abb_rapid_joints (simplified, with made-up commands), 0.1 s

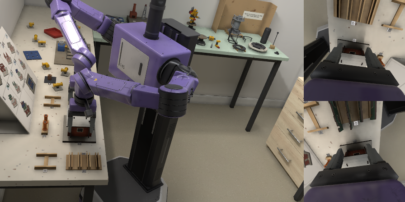R joints 122 24 62 125 -50 -76 49, 342 -41 75, -1 -2 -100, -88 47 0, 70. L joints 109 40 69 118 -54 -91 -17, 421 111 75, 1 1 -100, 88 -47 0, 70. Torso joints 676. Base. Camera 949 954 863, -61 -59 -53, -76 62 19
T_ROB_R: MoveAbsJ [121.6,24.1,62.1,124.7,-50.3,-76.4,48.6], v10, fine, tool0;
T_ROB_R: g_MoveTo 70.0;
T_ROB_L: MoveAbsJ [109.0,40.4,69.0,117.6,-54.3,-91.3,-17.2], v10, fine, tool0;
T_ROB_L: g_MoveTo 69.8;
Set_torso [675.7];
Set_base [0.0,0.0,0.0];

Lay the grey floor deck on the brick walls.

T_ROB_R: MoveAbsJ [121.5,24.4,62.1,124.3,-51.0,-75.9,48.1], v40, fine, tool0;
T_ROB_L: MoveAbsJ [108.6,39.9,69.4,117.0,-54.2,-90.4,-17.5], v40, fine, tool0;
T_ROB_L: g_MoveTo 69.7;
